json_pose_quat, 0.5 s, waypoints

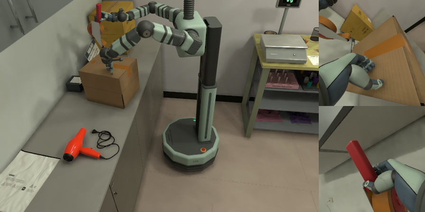R 636 -150 1313, 41 91 -7, 82 -34 45, 15, tips 12 24 104, 17 54 105, 2 50 105, -11 47 102. L 573 115 1066, 0 0 -100, -14 99 0, 40, tips 13 -13 105, 18 -67 105, 3 -65 105, -10 -66 102. Base. Camera 350 1501 1895, -4 -76 -64, -99 9 -4
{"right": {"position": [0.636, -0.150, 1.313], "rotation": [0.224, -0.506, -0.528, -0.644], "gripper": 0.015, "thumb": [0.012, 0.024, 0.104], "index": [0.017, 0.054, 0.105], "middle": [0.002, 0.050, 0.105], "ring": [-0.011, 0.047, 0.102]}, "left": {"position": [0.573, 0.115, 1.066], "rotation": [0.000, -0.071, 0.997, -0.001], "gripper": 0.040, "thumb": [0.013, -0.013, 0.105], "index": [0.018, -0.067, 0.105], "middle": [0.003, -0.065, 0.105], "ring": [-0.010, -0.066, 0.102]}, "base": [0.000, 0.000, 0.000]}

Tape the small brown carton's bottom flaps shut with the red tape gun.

{"right": {"position": [0.725, -0.074, 1.309], "rotation": [0.210, -0.491, -0.517, -0.669], "gripper": 0.001, "thumb": [0.015, 0.069, 0.075], "index": [0.016, 0.025, 0.090], "middle": [0.004, 0.033, 0.096], "ring": [-0.010, 0.040, 0.099]}, "left": {"position": [0.572, 0.117, 1.056], "rotation": [-0.005, -0.071, 0.997, 0.000], "gripper": 0.041, "thumb": [0.010, -0.012, 0.104], "index": [0.018, -0.066, 0.105], "middle": [0.004, -0.066, 0.105], "ring": [-0.010, -0.067, 0.102]}}
